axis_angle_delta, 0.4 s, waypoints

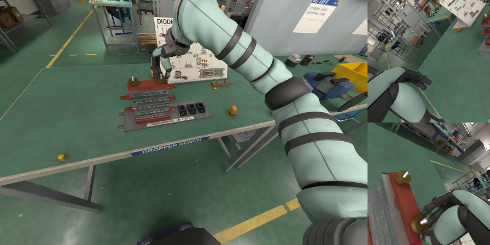R 619 -88 173, 0 0 -100, 86 50 0, 11, tips 5 26 103, 22 52 105, 4 46 104. L 469 369 321, 0 0 -100, -98 21 0, 72, tips 12 3 105, 21 -82 105, 5 -82 105. Base. Camera 237 -28 395, 60 -25 -76, -29 -95 9

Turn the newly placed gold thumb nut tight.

right position: -0.2 0.3 0.0; rotation: -0.02 0.01 -1.00 13.1; gripper: 0.0; thumb: 1.7 2.5 -1.0; index: -0.3 -1.4 -0.5; middle: 0.1 -0.6 -0.3
left position: -0.1 0.1 0.0; rotation: -0.90 -0.44 -0.03 0.1; gripper: 7.2; thumb: 0.0 0.0 0.0; index: 0.0 -0.1 0.0; middle: 0.0 0.0 0.0
base: 0.0 0.0 0.0
